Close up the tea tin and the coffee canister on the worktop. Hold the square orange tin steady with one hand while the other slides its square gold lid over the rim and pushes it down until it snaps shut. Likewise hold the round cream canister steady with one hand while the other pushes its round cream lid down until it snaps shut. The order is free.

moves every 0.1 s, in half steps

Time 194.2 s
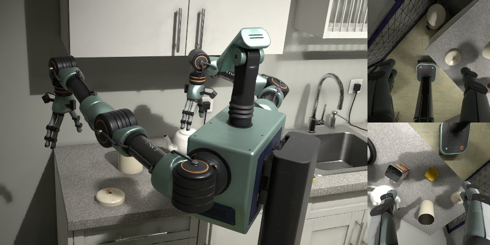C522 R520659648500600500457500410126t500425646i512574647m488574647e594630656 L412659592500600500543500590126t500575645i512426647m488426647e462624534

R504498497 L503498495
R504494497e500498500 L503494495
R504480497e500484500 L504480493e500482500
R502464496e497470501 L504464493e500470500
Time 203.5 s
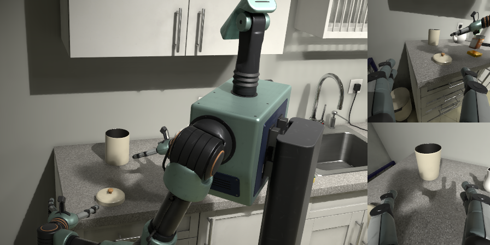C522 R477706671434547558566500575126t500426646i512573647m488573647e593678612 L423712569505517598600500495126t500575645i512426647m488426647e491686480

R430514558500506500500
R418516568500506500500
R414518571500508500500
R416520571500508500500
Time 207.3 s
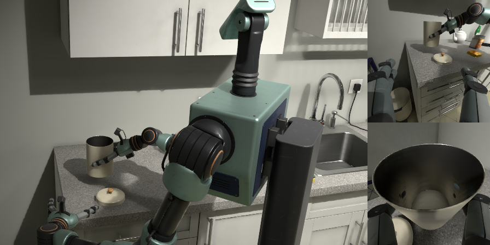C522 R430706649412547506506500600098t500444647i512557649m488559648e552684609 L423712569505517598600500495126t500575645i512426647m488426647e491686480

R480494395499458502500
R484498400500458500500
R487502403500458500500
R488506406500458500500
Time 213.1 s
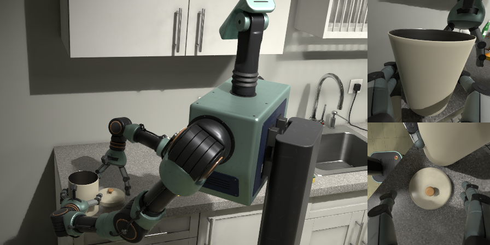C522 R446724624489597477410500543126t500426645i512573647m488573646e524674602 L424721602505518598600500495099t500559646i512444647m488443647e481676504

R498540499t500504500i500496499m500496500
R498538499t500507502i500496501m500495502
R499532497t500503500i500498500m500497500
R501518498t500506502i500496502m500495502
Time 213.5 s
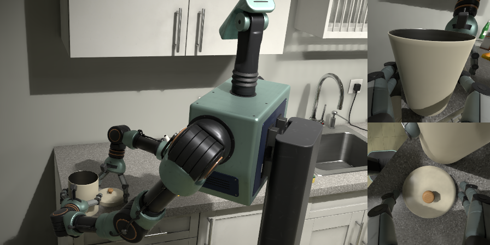C522 R445732624489597476410500543121t500431646i512570647m488569647e523674602 L424721602505518598600500495099t500559646i512444647m488443647e481676504

Rt500512503i500490503m500490503
Rt500498499i500500499m500501499
Rt500498498i500501498m500499498
Rt500505498i500495498m500492499
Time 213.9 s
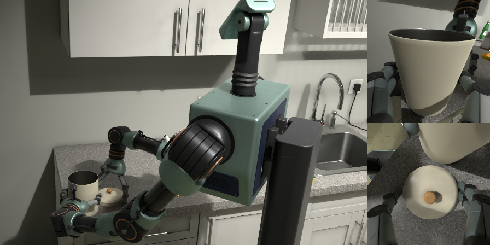C522 R445732624489597477410500543115t500434646i512566647m488566647e524674602 L424721602505518598600500495099t500559646i512444647m488443647e481676504

Rt500510499i500491499m500490499
Rt500509499i500490499m500489500
Rt500509502i500494502m500492502
Rt500524503i500484503m500482503
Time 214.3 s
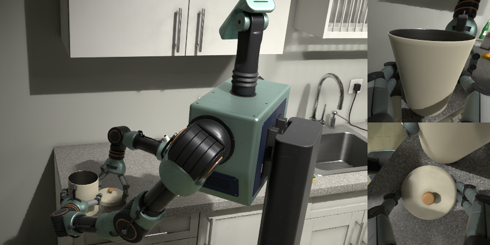C522 R445732624489597477410500543106t500438646i512561647m488561646e524674602 L424721602505518598600500495099t500559646i512444647m488443647e481676504

Rt500537501i500474503m500473503
hold
Rt500538497i500471500m500469500
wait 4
R503470504
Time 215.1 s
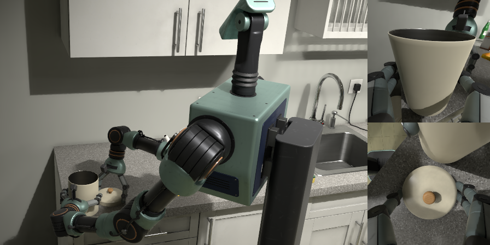C522 R445732624489597477410500543103t500440646i512560647m488561647e524674602 L424721602505518598600500495099t500559646i512444647m488443647e481676504

R503440513
R494408520499502502500
R489396521496504503500
R481386524494506504500
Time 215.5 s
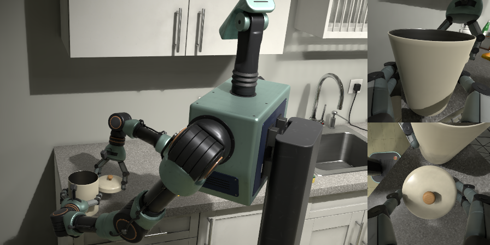C522 R444716627488596476410499544103t500440646i512560647m488561647e522672605 L424721602505518598600500494099t500559646i512444647m488443647e481676504

R478390520492508503500
R468394506
R462410483
R456442446503498499500
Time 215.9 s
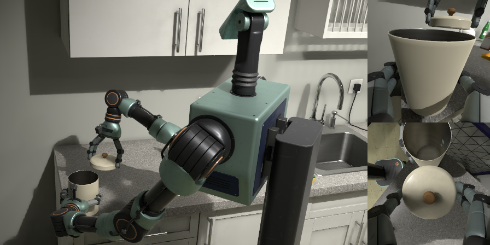C522 R438696629485595473412500547103t500440646i512560647m488561647e514664610 L424721602505518598600500494099t500559646i512444647m488443647e481676504

R455474421506494496500
R463494420506492496500
R474498442505494498500
R489500469503496499500
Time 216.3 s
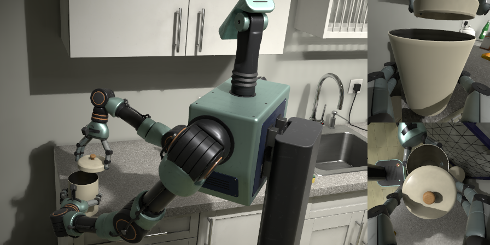C522 R430693615489596476410500544103t500440646i512560647m488561647e507661599 L424721601505517598600500494099t500559646i512444647m488443647e481676504

R498498490
R503498499
hold
hold
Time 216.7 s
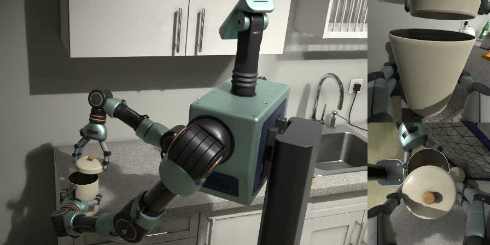C522 R429693614489597476410500543103t500440646i512560647m488561647e506660598 L424721602505518598600500494099t500559646i512444647m488443647e481676504

hold
hold
R499498488496500503500
R493498478492500503500
R487502469489500503500
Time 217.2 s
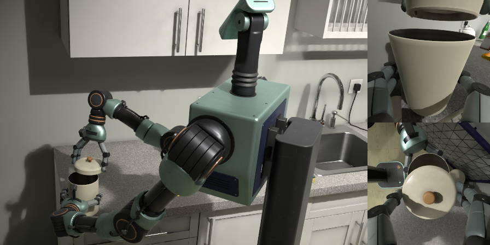C522 R428693611488595473410501543103t500440646i512560647m488561647e506660598 L424721601505518598600500495099t500559646i512444647m488443647e481676504

R486502466488500505500
R490506468488500505500
R492506476491500504500
R497508485
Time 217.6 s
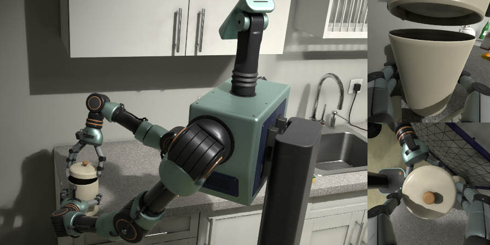C522 R425695605485593466410501543103t500440646i512560647m488561647e506661596 L424721601505518598600500495099t500559646i512444647m488443647e481676504

R500508491497500501500
R501510494
R502510496
R500508496
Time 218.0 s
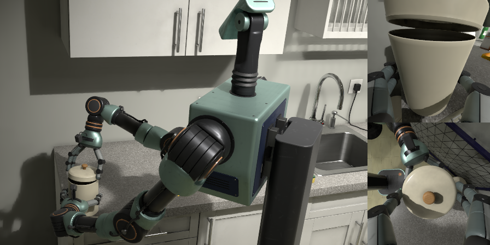C522 R425697604485593465410502543103t500440646i512560647m488561647e506661596 L424721601505518598600500494099t500559646i512444647m488443647e481676504

R499502493
R497498489
R497496487
R498498490504500500500
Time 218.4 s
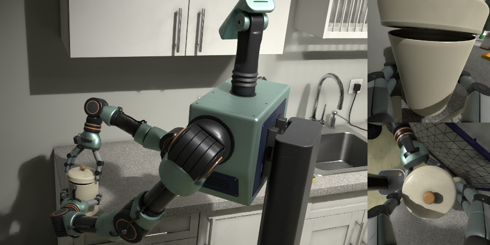C522 R424698603485593466410501543103t500440646i512560647m488561647e506661595 L424721601505518598600500495099t500559646i512444647m488443647e481676504

R499500493508500497500
R501504494509500496500 L504498500
R502504496509500496500
R502504496509500496500
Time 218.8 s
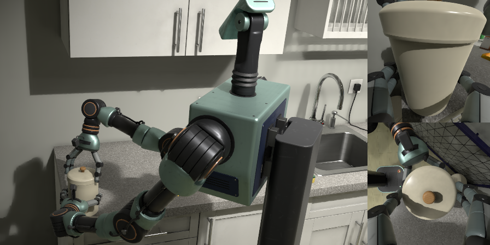C522 R424699602488595471410501543103t500440646i512560647m488561647e505660593 L424721601505517598600500494099t500559646i512444647m488443647e481676504

R501504498508500497500
R503506499508500497500
R503506499506500496500
hold
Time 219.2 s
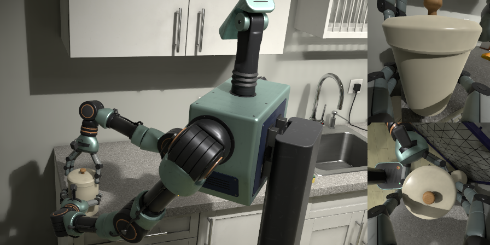C522 R424701602491597476410502543103t500440646i512560647m488560647e504660591 L424721601505518598600500494099t500559646i512444647m488443647e481676504

R503498499
hold
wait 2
R503502499
R503508499
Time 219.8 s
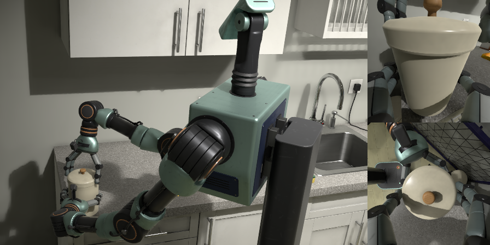C522 R424701603490597477410502543103t500440646i512560647m488560647e504660591 L424721601505518598600500494099t500559646i512444647m488443647e481676504

R503512499
R503510499
R503512499
R503514499
R503516499
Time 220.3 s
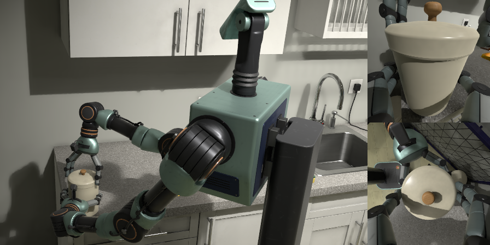C522 R424702603490597477410501543103t500439646i512559647m488560647e504660591 L424721601505518598600500495098t500559646i512444647m488443647e481676504

hold
Ri500473501m500472501
R504514497501500498500
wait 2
R503510499
R503506499t500530500i500480501m500479501 Lt500472500i500524500m500524500
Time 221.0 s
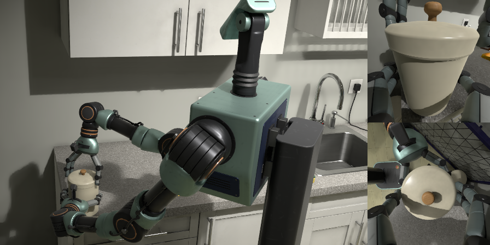C522 R424702603490597477410501543103t500439646i512559647m488560647e504660591 L424721601505518598600500495098t500559646i512444647m488443647e481676504

Rt500510501i500493501m500493501 Lt500490501i500508501m500508501
R504506497t500499500i500501500m500501500 Lt500501500i500499500m500499500
Rt500498500i500502500m500502500 Lt500502500i500498500m500498500
Rt500498500i500503500m500503500 Lt500503500i500497500m500497500
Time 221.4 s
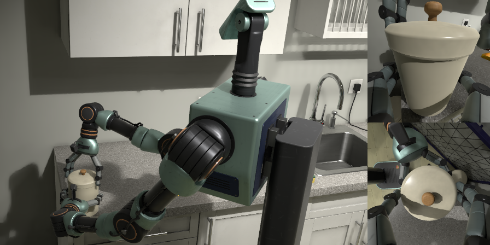C522 R424703603490597477410501543109t500436645i512561647m488562646e504660591 L424721602505518598600500494104t500562646i512441647m488441647e481676504

Rt500497500i500504500m500504500 Lt500503500i500496500m500496500
Rt500495500i500505500m500505500 Lt500504500i500495500m500495500
Rt500497500i500503500m500502500 Lt500502500i500497500m500498500
Rt500499500 Lm500499500
Rt500501500
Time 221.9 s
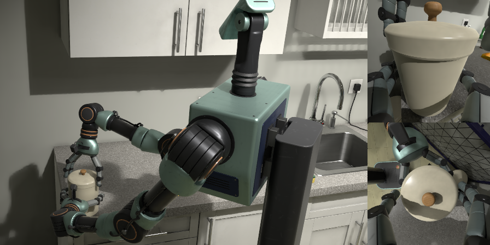C522 R424703602490597477410501543118t500432645i512566647m488566646e505660591 L424721602505518598600500494112t500566646i512437647m488436647e481676504

Lt500499500
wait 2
R503468499t500493501i500507500m500507501 L501490471t500508500i500491500m500492500
R504440502499500502500t500496501i500504500m500504501 L498482443t500509500i500490500m500491500
R508426506491504509500t500496500i500505500m500505500 L497476413m500493500
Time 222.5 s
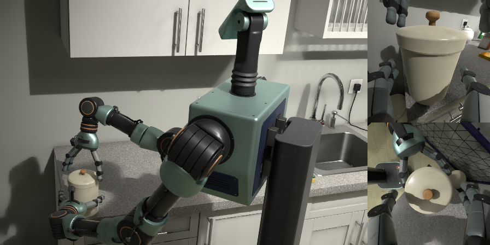C522 R424696603489597476410501543126t500427646i512571647m488571647e504659591 L424719595505518598600500495126t500573646i512428647m488428647e484679500

R516436513479506514500 L498472400
R520458522472508519500 L498472395t500501500
R521484529469510520500t500499500 L498472404
R519508528468510522500 L498478425
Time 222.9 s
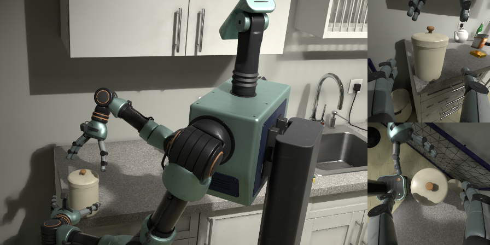C522 R427689607475588460413498549126t500426645i512573647m488573647e509663598 L423713574505518598600500495126t500574646i512427647m488427647e490685485

R516520526467510521500 L498484443
R516532522467512521500 L499490470
R518542523467512521500
R520550522468512522500 L503496499
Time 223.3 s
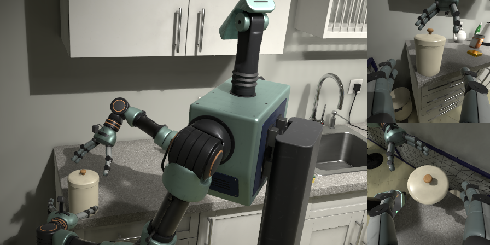C522 R430695611459572444417497556126t500426646i512573647m488573647e521670607 L422712569505518598600500495126t500574646i512427647m488427647e491686479

R523556521467512521500
R528564516467512521500
R523568512468512519500
R505560494477510515500
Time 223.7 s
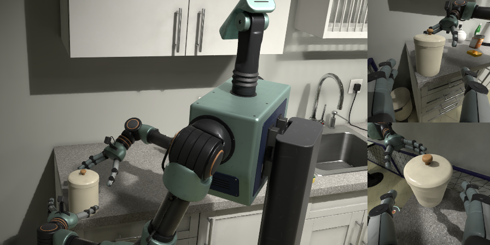C522 R433706614447554434422499562126t500426646i512573647m488573647e533676612 L423712569505518598600500494126t500574646i512427647m488427647e491686479

R484556474486508511500
R468544457493504505500
R466534453t500504500i500496500m500496500
R468524457t500508503i500494502m500494502
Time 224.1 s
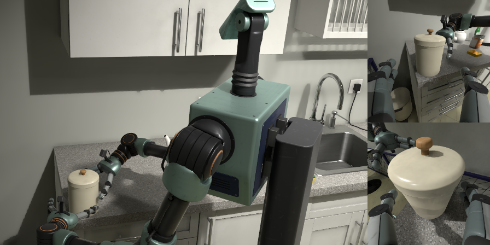C522 R427717606443547433424500565125t500428646i512571647m488571647e530676608 L422712569505518598600500495126t500574646i512427647m488427647e491686479

R474520464t500503500i500498500m500497500
R486510479t500507502i500495502m500494502
R496504491t500516503i500487503m500487503
Rt500501500i500499500m500499500
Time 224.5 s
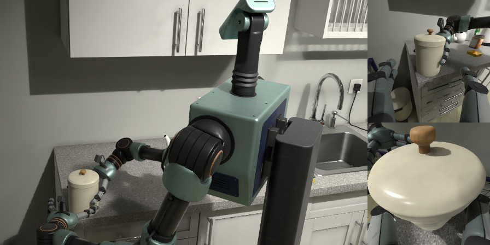C522 R424720603443547433424500565104t500440649i512562650m488561649e527675605 L422712569505518598600500495126t500574646i512427647m488427647e491686479

Rt500505500i500495500m500496500
Rt500490496i500502497m500501497
Rt500492497i500495498m500494498
Ri500494498m500493498
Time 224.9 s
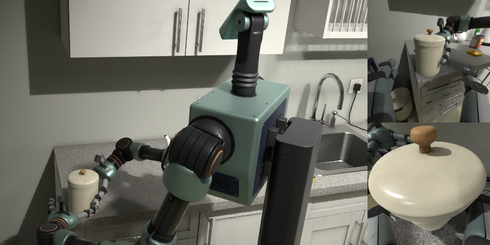C522 R424719603443547433424500565110t500432646i512559647m488559647e527675605 L422712569505518598600500495126t500574646i512427647m488427647e491686479

Ri500491499m500496499
Rt500514502i500497501m500496501
Rt500528502i500489502m500488502
Rt500539499i500479501m500477501
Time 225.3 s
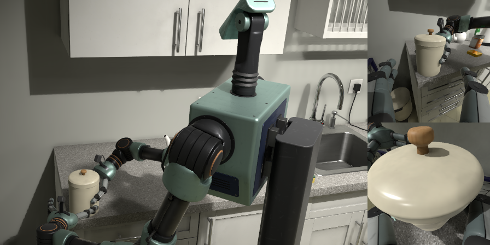C522 R424719603443547433424500565098t500441647i512556647m488557647e527675605 L422712569505518598600500495126t500574646i512427647m488427647e491686479

Rt500534499i500472500m500472500
Rt500534497i500468498m500467498
Rt500534497
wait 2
R504470502500502500500
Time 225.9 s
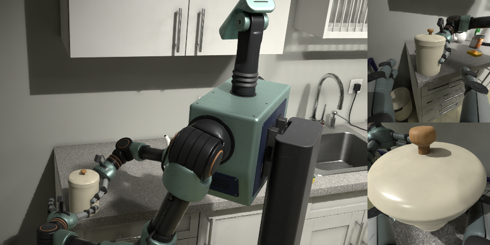C522 R424719603443547433424500565097t500442646i512555647m488556647e527675605 L422712569505518598600500495126t500574646i512427647m488427647e491686479

R505446512500504500500
R510440541500514500500
R519462573500526500500
R521478594500534500500
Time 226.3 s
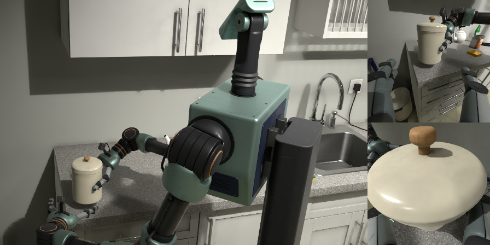C522 R425711611436547439431500572097t500442646i512555647m488556647e533677608 L422712569505517598600500494126t500574646i512427647m488427647e491686479

R523492600499538502500
R522498601499540502500
R521500599500540500500
R520498596500538500500
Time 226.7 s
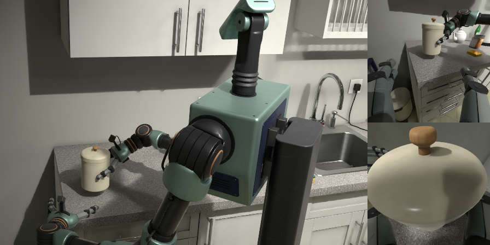C522 R430710635421547461456500590097t500442646i512555647m488556647e543679614 L423712569505518598600500494126t500574646i512427647m488427647e491686479

R519498593500538500500
R519500593502538501500
R519498593502538501500
R519500593500538500500
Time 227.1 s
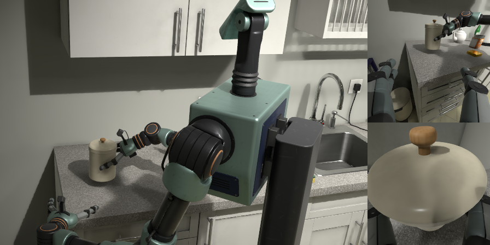C522 R433711652414547480478500597097t500442646i512555647m488556647e549678619 L422712569505518598600500494126t500574646i512427647m488427647e491686479

R518498592500538500500
R519498593503540499500
R519498593503540499500
R518498592502538501500
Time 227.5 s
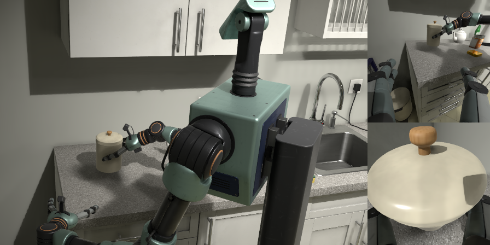C522 R436711675412547507508500600097t500442646i512555647m488556647e552676623 L422712569505518598600500495126t500574646i512427647m488427647e491686479

R518498597500538500500
R519498598500540500500
R518500597500540500500
R515512584502534501500
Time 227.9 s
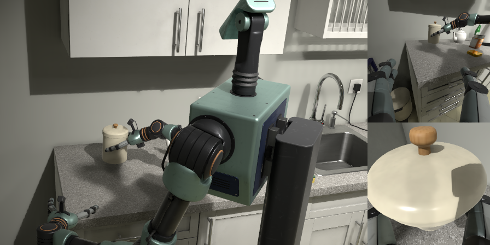C522 R440712696417547530534501594097t500442646i512555647m488556647e550673627 L423712569505518598600500495126t500574646i512427647m488427647e491686479

R513524570503528499500
R509536539501516498500
R504536513
R504526497 L502498496
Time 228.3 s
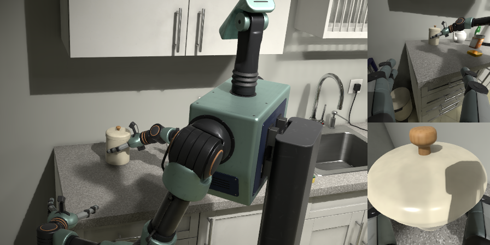C522 R441718704420547538543501590097t500442646i512555647m488556647e544670628 L422712569505518598600500495126t500574646i512427647m488427647e491686479

hold
hold
R502500496
R501502498t500527500i500477500m500476500
R502502496500502500500t500509501i500492501m500492501
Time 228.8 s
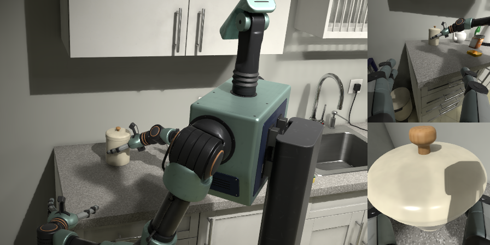C522 R441719704420547538543500590097t500442645i512555647m488556647e543670628 L423712569505518598600500495126t500574646i512427647m488427647e491686479

Rt500499500i500501500m500501500
Rt500498500i500502500m500502500
Rt500497500i500503500m500503500
Rt500497500i500504500m500504500
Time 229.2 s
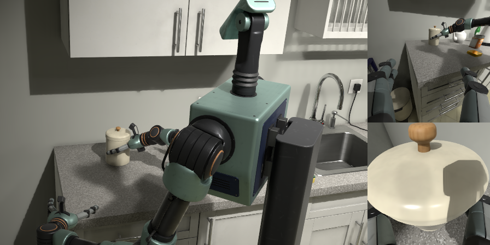C522 R441720704421547539544500590103t500438645i512558647m488559647e543670628 L422712569505518598600500495126t500574646i512427647m488427647e491686479

Rt500495500i500506500m500506500
Ri500504500m500504500
Rt500499500i500502499
hold
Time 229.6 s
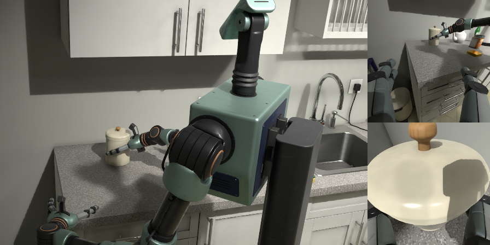C522 R441720704421547539544500590112t500434645i512563647m488564647e543671628 L423712569505518598600500495126t500574646i512427647m488427647e491686479

R505494496t500497500i500504499m500504499
R524482488t500492501i500510500m500509500
R549468478t500492500
R576454467500498500500m500505500
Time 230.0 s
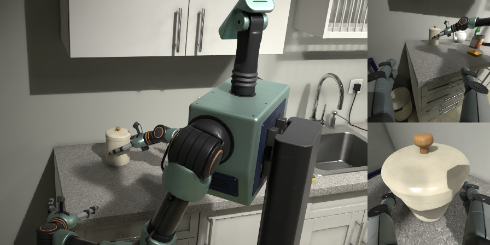C522 R446717702421547539544500590126t500427646i512572647m488572647e551673627 L422712569505518598600500494126t500574646i512427647m488427647e491686479

R585448461501494498500t500504500i500494500m500495500 Lt500496500i500504500m500504500
R576456467505484496500t500514500i500488500m500488500 Lt500488500i500512500m500512500
R556468479508472493500i500489500m500489500 Lt500488500i500511500m500511500
R538478492510464489500t500509500i500491500m500491500 Lt500490499i500511499m500510499
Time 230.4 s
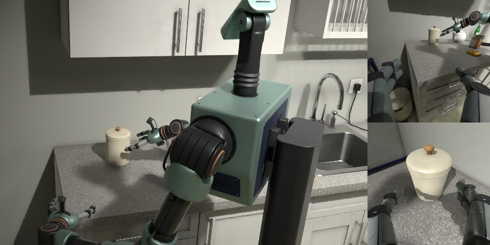C522 R461709695418549530531494595105t500439646i512561647m488561647e572672630 L423712569505518598600500494107t500563646i512439647m488439647e491686479

R526484498511464488500t500503502i500496501m500496501 Lt500494500i500504500m500503500
R522488500511464488500t500495500i500498500m500498500 Lt500499500i500499500m500499500
R523488498511462488500t500498499i500498499m500498499 Lt500497502i500507501m500507501
R525486499511462488500t500502498 Lt500502500i500502500m500503500
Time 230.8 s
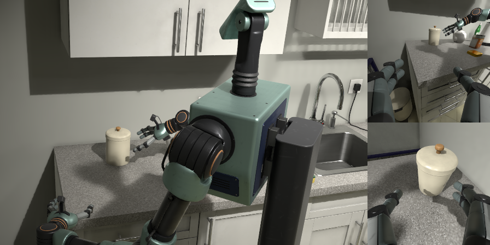C522 R466707695418555512505485599102t500438646i512557647m488557647e575666636 L422712569505518598600500494098t500559647i512444647m488443647e491686479

R525486499513464489500t500504500i500498500m500499500 Lt500496500i500504500m500504500
R522488500511464488500t500518501i500488501m500488501 Lt500482500i500512501m500512501
R522488500511464488500t500501500i500501500m500501500 Lt500498500i500502500m500501500
R521486499511464488500m500503500 Lt500505499i500496499m500496499
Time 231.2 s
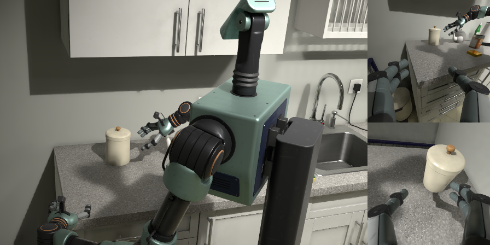C522 R471705695421562497479478595089t500447646i512553647m488553647e574662641 L423712569505518598600500495085t500551647i512450648m488449648e491686479

R523488498511462488500t500493499m500506499
R524488497511462488500
R526488498512464486500i500501500
R528486499512464486500
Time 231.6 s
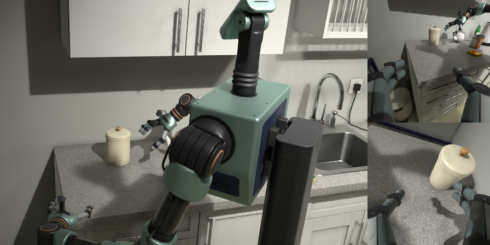C522 R476703695430570482453474584098t500442646i512557647m488557646e569658644 L423712569505518598600500495097t500558646i512444646m488444646e491686479

R529486497511464488500 Li500499500
R531486496511464488500
R536486496511464488500
R540484496511464488500
